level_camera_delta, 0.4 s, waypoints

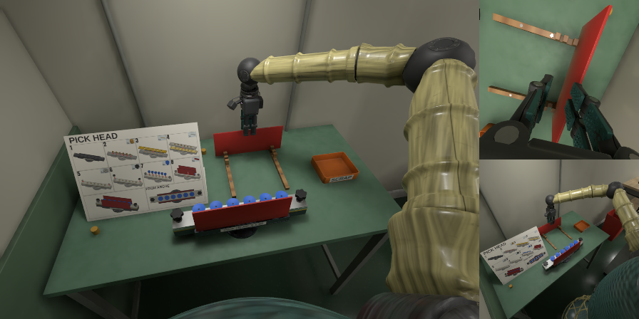R 35 557 756, 0 100 0, -19 0 98, 32. Base. Head -22 44. Camera 1575, 0 70 72, 100 0 0

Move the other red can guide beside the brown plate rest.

R489488345499500500500 B500500500
